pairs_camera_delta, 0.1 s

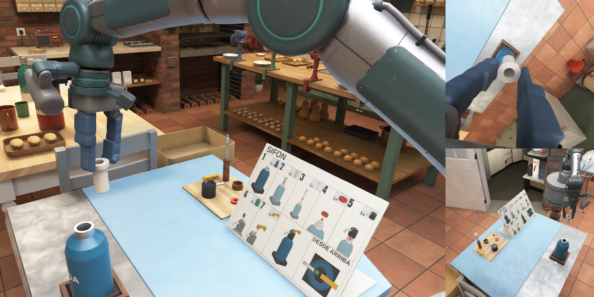R -248 28 671, -11 95 28, -54 18 -82, 36. Base. Camera 1496, 3 -92 -40

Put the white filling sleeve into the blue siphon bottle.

position x=+0 y=+0 z=+0 rotation rx=-0.1 ry=+0.0 rz=+0.0 grip=-6 | base forward=+39 left=+2 turn_left=-1.0
